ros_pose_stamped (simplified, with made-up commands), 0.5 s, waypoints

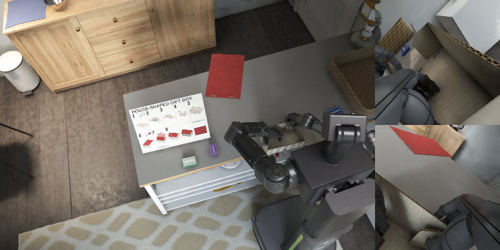R 484 -117 797, 1 14 -99, 99 -10 0, 12, tips 13 24 103, 23 49 106, 3 49 105, -10 49 101, -23 51 92. L 436 -4 755, 1 0 -100, 7 100 0, 62, tips 12 -3 104, 17 -76 105, 3 -79 105, -11 -75 102, -23 -78 91. Base. Camera -323 552 2518, 51 -6 -86, -30 -95 -12
right_pose: {position: {x: 0.4836, y: -0.1172, z: 0.7974}, orientation: {x: -0.740, y: -0.669, z: -0.052, w: 0.047}}
right_gripper: {position: 0.0124}
right_thumb: {thumb_x: 0.0128, thumb_y: 0.0238, thumb_z: 0.1034}
right_index: {index_x: 0.0233, index_y: 0.0486, index_z: 0.1059}
right_middle: {middle_x: 0.0032, middle_y: 0.0490, middle_z: 0.1054}
right_ring: {ring_x: -0.0101, ring_y: 0.0493, ring_z: 0.1014}
right_little: {little_x: -0.0229, little_y: 0.0514, little_z: 0.0917}
left_pose: {position: {x: 0.4357, y: -0.0039, z: 0.7547}, orientation: {x: 0.035, y: 0.999, z: 0.000, w: 0.005}}
left_gripper: {position: 0.0616}
left_thumb: {thumb_x: 0.0123, thumb_y: -0.0033, thumb_z: 0.1042}
left_index: {index_x: 0.0172, index_y: -0.0760, index_z: 0.1053}
left_middle: {middle_x: 0.0029, middle_y: -0.0789, middle_z: 0.1050}
left_ring: {ring_x: -0.0109, ring_y: -0.0755, ring_z: 0.1019}
left_little: {little_x: -0.0233, little_y: -0.0776, little_z: 0.0908}
base: {forward: 0.0000, left: 0.0000, turn_left: 0.000}

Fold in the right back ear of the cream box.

right_pose: {position: {x: 0.4700, y: -0.1320, z: 0.8425}, orientation: {x: -0.727, y: -0.680, z: -0.092, w: 0.006}}
right_gripper: {position: 0.0675}
right_thumb: {thumb_x: 0.0125, thumb_y: -0.0042, thumb_z: 0.1032}
right_index: {index_x: 0.0182, index_y: 0.0753, index_z: 0.1039}
right_middle: {middle_x: 0.0033, middle_y: 0.0745, middle_z: 0.1044}
right_ring: {ring_x: -0.0102, ring_y: 0.0743, ring_z: 0.1023}
right_little: {little_x: -0.0229, little_y: 0.0738, little_z: 0.0919}
left_pose: {position: {x: 0.4350, y: -0.0026, z: 0.7445}, orientation: {x: 0.034, y: 0.999, z: 0.018, w: 0.002}}
left_gripper: {position: 0.0631}
left_thumb: {thumb_x: 0.0124, thumb_y: -0.0040, thumb_z: 0.1042}
left_index: {index_x: 0.0178, index_y: -0.0754, index_z: 0.1053}
left_middle: {middle_x: 0.0021, middle_y: -0.0820, middle_z: 0.1075}
left_ring: {ring_x: -0.0109, ring_y: -0.0748, ring_z: 0.1019}
left_little: {little_x: -0.0232, little_y: -0.0776, little_z: 0.0909}
base: {forward: 0.0000, left: -0.0001, turn_left: 0.000}
